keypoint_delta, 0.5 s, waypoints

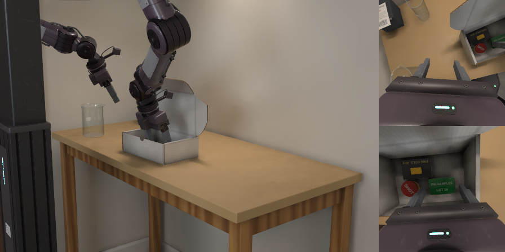R -97 401 1584, 25 94 23, 67 0 -74, 85. L -276 269 1777, 40 87 29, 28 19 -94, 61. Base. Camera 450, 0 21 98, 100 0 0

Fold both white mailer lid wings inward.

R553406451491489491466494589 L521483536501486456555509415 B500500500
